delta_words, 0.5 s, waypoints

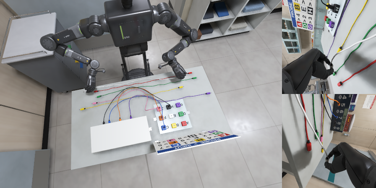R -484 923 400, -75 54 -38, 45 0 -89, 3, tips 15 35 124, 16 61 125, 7 45 63, -10 42 56, -22 42 51. L 300 928 512, 63 77 13, -22 2 97, 4, tips 15 -33 124, 16 -58 126, 7 -45 63, -10 -43 56, -22 -42 51. Base. Camera 1003, -4 93 36, 100 5 0

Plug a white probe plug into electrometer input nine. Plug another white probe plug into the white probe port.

R right 39 up 21 near 64 ccw 22 close 3t501512497i502488497m500499500r500500500l500500500 L left 18 up 31 near 95 tipnear 6 ccw 2 tipleft 21 close 4t500493498i501508498m500500501r500500501l501501501 B500500500
